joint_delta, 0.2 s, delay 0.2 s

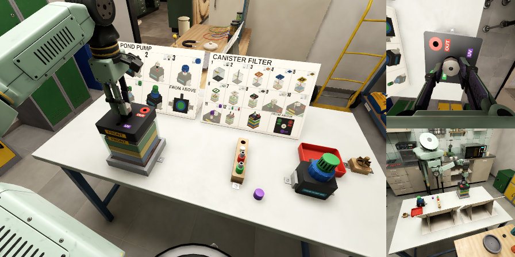R joints -74 109 72 91 70 106 78, 680 208 239, 0 0 -100, -98 20 0, 35. Torso joints 604. Base. Head 0 44. Camera 238 0 558, 73 0 -69, 0 -100 0

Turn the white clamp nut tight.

R504488489503511511750466 T501
